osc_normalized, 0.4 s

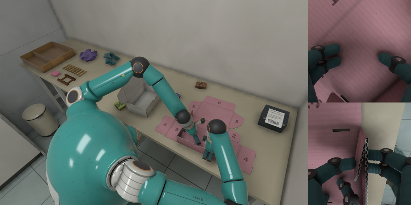R 439 -268 35, 5 2 -100, -93 -35 -5, 11, tips 0 -13 127, 12 15 130, -12 15 130. L 477 -146 15, 37 -12 -92, -44 -89 -6, 60, tips 0 39 137, 12 -38 139, -12 -38 139. Base. Camera 19 -471 855, 38 59 -71, 78 -61 -10

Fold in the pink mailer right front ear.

[0.077, -0.104, 0.047, 0.000, 0.000, 0.000, 0.28, 0.000, -0.106, 0.015, 0.000, 0.093, -0.003, 0.000, 0.096, -0.003, 0.000, 0.000, 0.000, 0.000, 0.000, 0.000, -0.01, 0.000, 0.000, 0.000, 0.000, 0.000, 0.000, 0.000, 0.000, 0.000, 0.000, 0.000, 0.000]
